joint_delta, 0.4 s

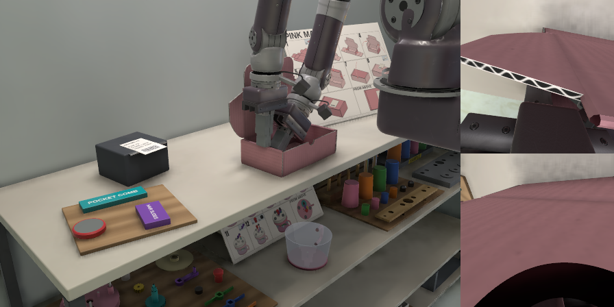R joints -19 63 14 90 92 40 -71, 434 88 25, -1 67 -74, 2 -74 -67, 0. L joints -12 45 13 104 -9 19 22, 434 118 72, 1 5 -100, 1 -100 -5, 0. Torso joints 798. Base. Camera -221 797 404, 70 -62 -36, -67 -74 -3

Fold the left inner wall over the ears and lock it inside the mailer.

R521449494548446477531500 L519494500512569486418500 T499 B500500500
